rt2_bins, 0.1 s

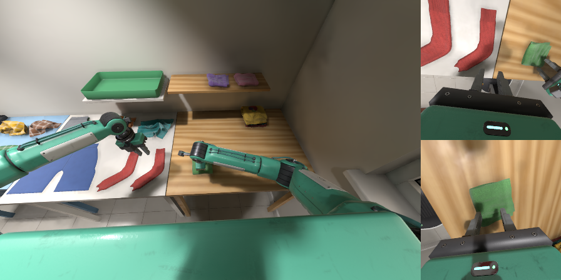R 522 29 88, 27 0 -96, 96 0 27, 44. L 525 305 212, 1 -17 -99, 0 -99 17, 30. Base. Head -3 52. Camera 131 -2 793, 62 -3 -79, -5 -100 0

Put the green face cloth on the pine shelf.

0 120 128 122 128 119 128 154 128 128 128 128 128 128 185 128 128 128 128 128
